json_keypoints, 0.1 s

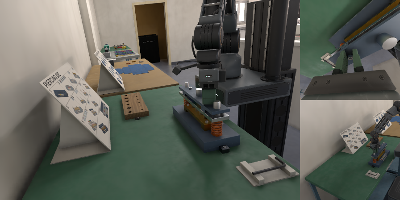R 321 336 142, 0 0 -100, -45 -89 0, 17. Base. Camera 592 870 371, -14 -93 -34, -98 19 -11
{"arm": {"points": [321.4, 336.2, 262.5, 329.7, 352.8, 142.4, 312.8, 319.4, 142.5]}, "base": [0.0, 0.0, 0.000]}

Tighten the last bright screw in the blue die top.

{"arm": {"points": [321.4, 339.1, 262.3, 320.7, 357.6, 142.3, 321.9, 320.1, 142.3]}, "base": [0.1, 0.0, 0.000]}
